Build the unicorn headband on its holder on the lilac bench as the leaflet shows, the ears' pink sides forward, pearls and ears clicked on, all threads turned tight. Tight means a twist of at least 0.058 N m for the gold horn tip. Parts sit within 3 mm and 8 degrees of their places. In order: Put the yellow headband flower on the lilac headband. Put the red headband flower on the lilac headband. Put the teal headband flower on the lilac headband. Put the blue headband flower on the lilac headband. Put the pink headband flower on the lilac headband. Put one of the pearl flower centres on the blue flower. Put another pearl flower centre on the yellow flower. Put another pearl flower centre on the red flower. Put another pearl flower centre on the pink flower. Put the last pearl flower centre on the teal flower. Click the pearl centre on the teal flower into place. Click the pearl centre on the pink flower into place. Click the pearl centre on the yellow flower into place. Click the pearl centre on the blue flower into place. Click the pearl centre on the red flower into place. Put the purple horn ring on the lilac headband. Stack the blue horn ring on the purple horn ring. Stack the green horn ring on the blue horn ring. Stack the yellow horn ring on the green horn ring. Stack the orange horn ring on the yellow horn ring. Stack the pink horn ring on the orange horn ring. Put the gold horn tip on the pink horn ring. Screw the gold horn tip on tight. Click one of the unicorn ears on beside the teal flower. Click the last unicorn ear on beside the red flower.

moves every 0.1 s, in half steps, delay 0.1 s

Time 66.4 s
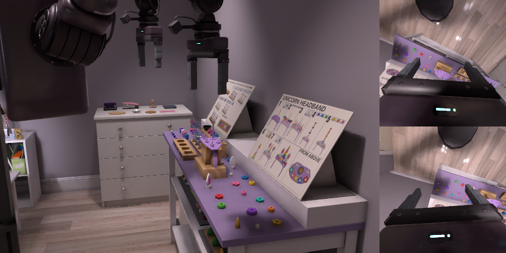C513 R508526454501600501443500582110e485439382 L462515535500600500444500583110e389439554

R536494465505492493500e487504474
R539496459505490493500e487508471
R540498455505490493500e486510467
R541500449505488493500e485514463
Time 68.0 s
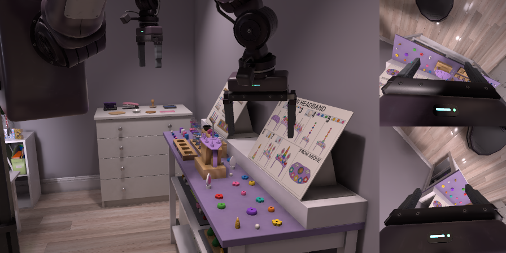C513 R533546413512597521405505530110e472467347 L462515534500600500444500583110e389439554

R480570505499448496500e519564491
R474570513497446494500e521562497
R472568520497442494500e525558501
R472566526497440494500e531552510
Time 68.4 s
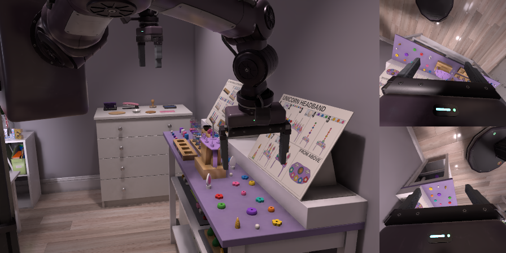C513 R530562413506597524401509491110e475480344 L462515534500600500444500583110e389439554

R470562527496438493500e532552511
R469556528496436493500e533546516
R470550530495436491500e533534521
R470548527495438491500
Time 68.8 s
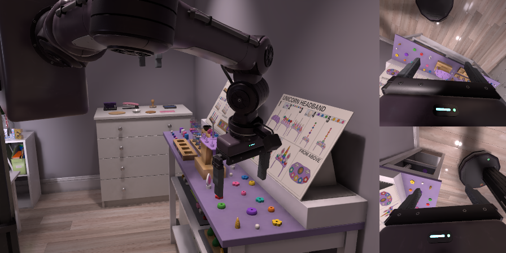C513 R524576420499597523417512445110e482490346 L462515534500600500444500583110e389439554

R473542524493440493500
R476538522492440491500e533522527 Le504500499
R479532516492442491500e530512524
R484530515492438491500e534508528
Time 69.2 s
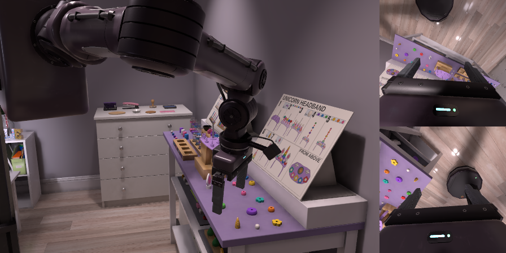C513 R519586425496598517449512415110e488496351 L462515535500600500444500583110e389439554

R485526508490446492500e531506528
R490520504490454492500e526504525
R491516502492458494500e523500522
R493514498492464494500e519500521
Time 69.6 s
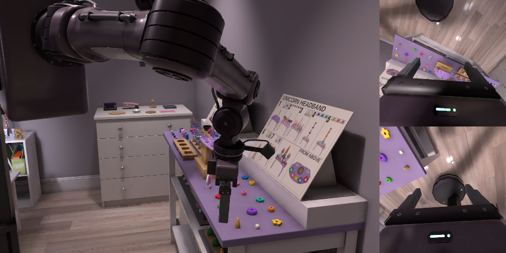C513 R517592427496600508491508401110e494497357 L462515535500600500444500583110e389439554

R496510498493468495500e518500519
R497508497494474497500e515496516
R499504499496480496500e512496516
R499502499496484496500
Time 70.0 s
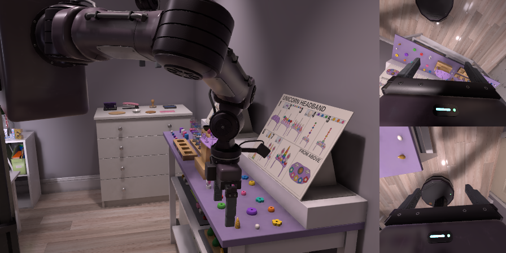C513 R516595427498600502516503401110e498497360 L462515534500600500444500583110e389439554

R497500497497490497500
hold
R497498500
hold
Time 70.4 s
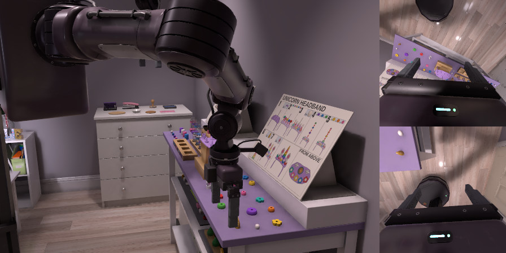C513 R517596426500600500524500403110e498496361 L462515534500600500444500583110e389439554

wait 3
R496496501
hold
R496498501
hold
hold
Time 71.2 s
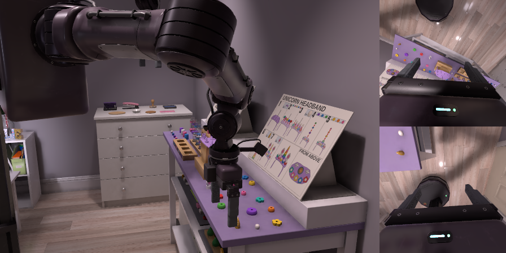C513 R516596426500600500524500403110e498496361 L462515534500600500444500583110e389439554

hold
B502504498
B506510495
B511517491
B515523488
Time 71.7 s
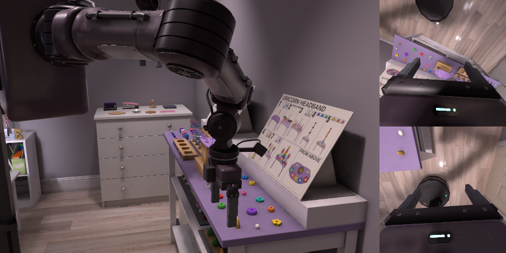C513 R516596427500600501523501403110e498496363 L463515535500600500445500584110e390439556

B520530485
B524536483
B527541480
B529545477
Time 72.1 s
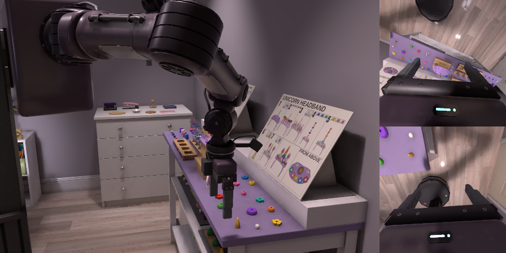C513 R515596438500600500519500402110e494496374 L467515548500600500449500586110e394439572

B532548475
B534552473
B536555472
B538556471
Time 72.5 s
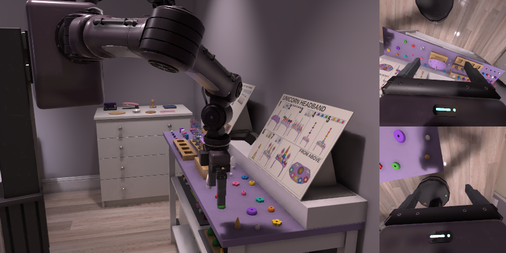C513 R514596454500600500511500401110e488496392 L474515568500600500456500590110e404439597

B539557471
B538557471
B537557471
B537555472
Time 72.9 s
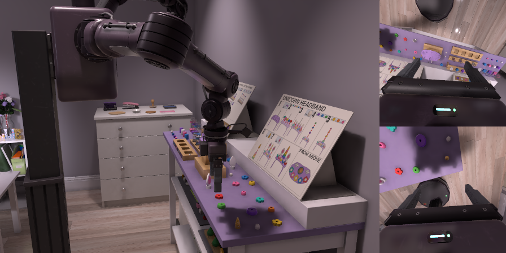C513 R515596474500600500502500400110e483496414 L486515592500600500464500593110e419439626

B535553473
B533550474
B531546476
B528542479
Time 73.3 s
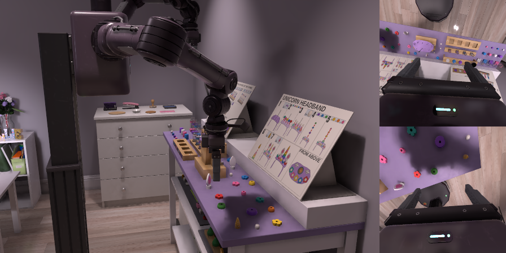C513 R517596492500600500493500400110e480496435 L498515612500600500472500596110e434439652

B524537481
B520531484
B516525487
B512519491
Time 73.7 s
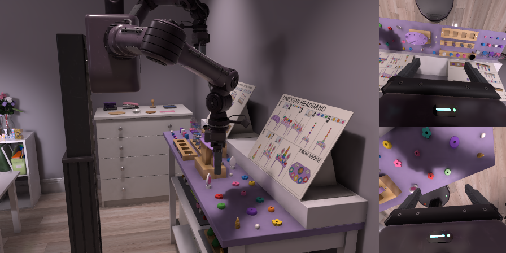C513 R520596505500600500487500401110e480496450 L508515626500600500478500597110e446439670

B508512494
B504505497
hold
hold
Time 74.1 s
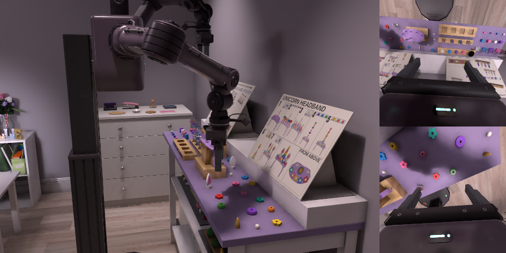C513 R521596510500600500485500401110e480496456 L512515631500600500480500598110e451439676

hold
hold
hold
R515508489500496500460 L495516510500506500500
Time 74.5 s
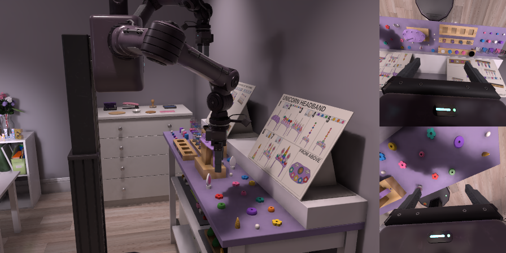C513 R521596509500600500485500401110e480496455 L511515629500600500480500598110e451439675

R532518470500490500460 L490536509499516499500
R550530451500484500460 L487556512499524499500
R564538439499480499500 L485570516500530500500
R569540437499480499460 L485578519500532500500e509524519
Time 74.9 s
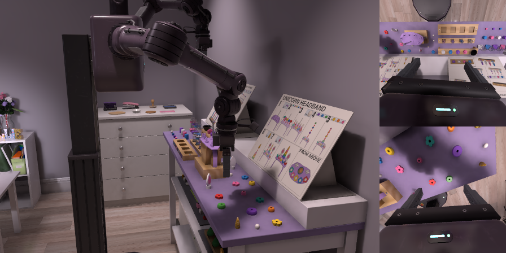C513 R528600503500600500493500400095e481497456 L510523631500600500491500600110e452442679

R571540435500480500460 L484580520500534500500
R570542434500480500500 L484580520500534500500
R571540435499478499500 L484580520499534499500
R571540435499478499500 L481580520499534499500e517546525
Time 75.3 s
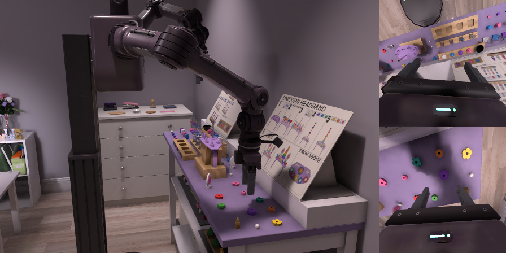C513 R544610488499600500508500400060e488500461 L507540635500600500517500599110e454449683

R568536438499480499500 L482580522500534500500e520558528
R555530447499484499500 L484580520500534500500e520560525
R540520464499488499500 L484580520500532500500e517562525
R519508480 L482578519500532500500e515560522
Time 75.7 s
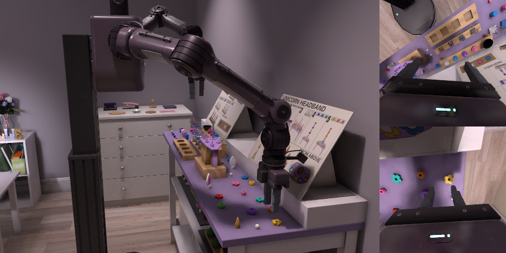C513 R559618474499600500523500403040e498505470 L504559640499600500542501591110e457460690

R503500494 L482578519500534497500e510564520
L482578519500534497500e508562517
L484576520500532500500e506558513
L488560516500526500500e502554511
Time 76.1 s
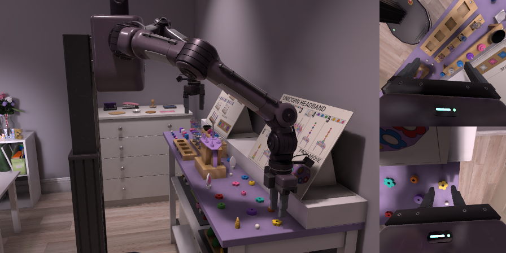C513 R562620472500600500526500403040e500507473 L501577643500600500564500577110e458474695

L491542511500518500500e498544513
L494520505
hold
hold
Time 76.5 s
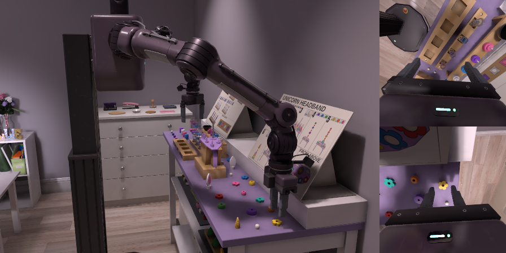C513 R562620472500600500526500403040e500506473 L499587646499600500574501567110e458483697

hold
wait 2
L497500503
R496496501
L496498501
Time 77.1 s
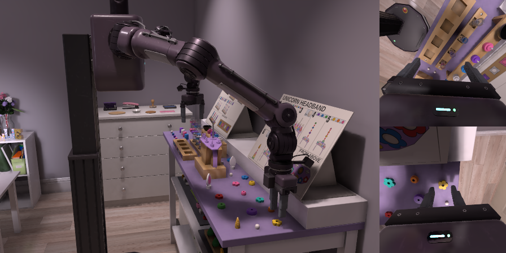C513 R562620472500600500526500403040e500506473 L499587646499600500574500567110e458483697

hold
hold
hold
R497514500
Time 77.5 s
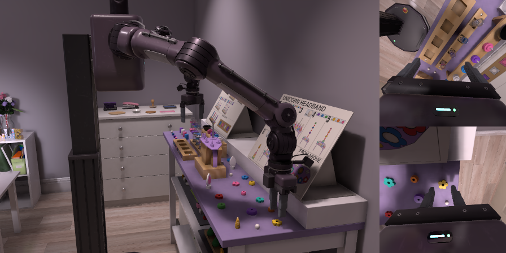C513 R562620472500600500526500403040e500506473 L499587646499600500574500567110e458483697

R497532500501498499500
R499538501
R499534501
R497518500
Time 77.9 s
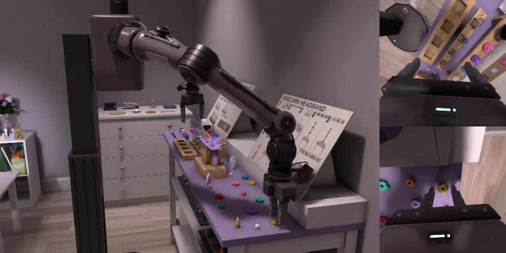C513 R562627471500600500527500404040e501510476 L499587646499600500574500567110e458483697

hold
R496498501
R496498501500500500460
hold
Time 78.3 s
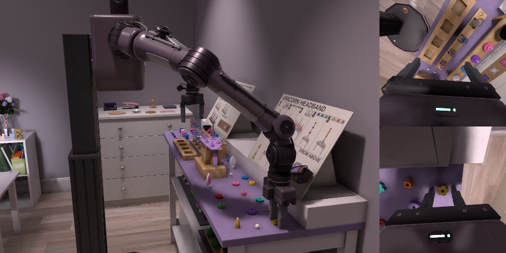C513 R562629471500600500527500404040e502512477 L499587646499600500574500567110e458483697

hold
hold
hold
hold
hold
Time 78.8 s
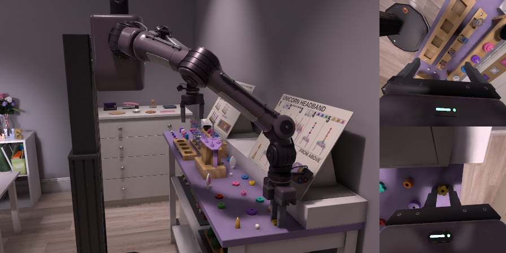C513 R562629471500600500527500404027e502512477 L499587646499600500574500567110e458483697

hold
R497478503
R494460508
R482458530500496500500
R469462558500490500500
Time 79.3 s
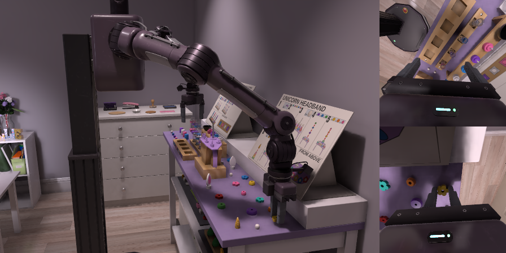C513 R561625472500600500527500404027e501509474 L499587646499600500574500567110e458483697

R461460576500488500500
R456460586499488501500
R454460588500486500500e496474490
R454460588501486501500e497476494
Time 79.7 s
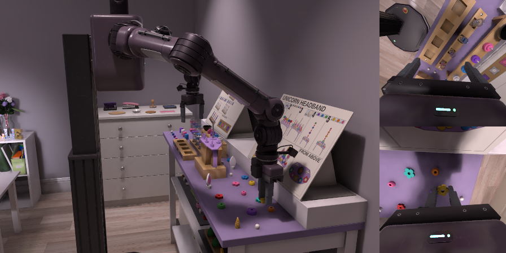C513 R554616487500600500535500406027e496503468 L499587646499600500574500567110e458483697

R454460588501488501500
R454460588500488500500
R455460587500486500500
R456460589501486501500
